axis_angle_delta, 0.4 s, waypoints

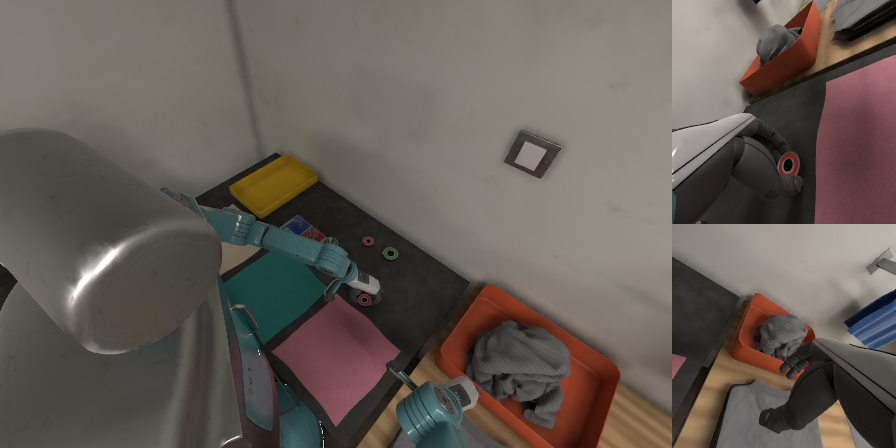R 470 -170 177, 0 0 -100, 100 0 0, 60, tips 15 9 124, 21 84 125, 4 84 125. L 457 165 19, 0 0 -100, -92 39 0, 33, tips 15 -22 124, 22 -70 125, 4 -70 125. Base. Camera 205 -214 903, 24 60 -76, 93 -36 1

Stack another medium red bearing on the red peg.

right position: 0.0 0.0 0.0; gripper: 6.0; thumb: 0.0 0.0 0.0; index: 0.0 0.0 0.0; middle: 0.0 0.0 0.0
left position: 0.0 0.0 4.3; rotation: -0.69 -0.51 0.51 0.1; gripper: 1.8; thumb: 0.1 -1.4 -0.3; index: -0.1 0.9 -0.2; middle: 0.0 0.5 -0.2
base: 0.0 0.0 0.0
